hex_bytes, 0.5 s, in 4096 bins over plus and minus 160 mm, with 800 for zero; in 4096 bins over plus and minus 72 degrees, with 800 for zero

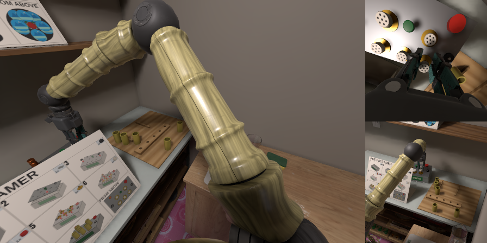R -493 433 475, 0 100 -1, 23 1 97, 26. Base. Camera 574, 0 56 83, 100 0 0

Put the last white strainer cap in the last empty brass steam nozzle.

7F480388E7F6813800FFF800800800
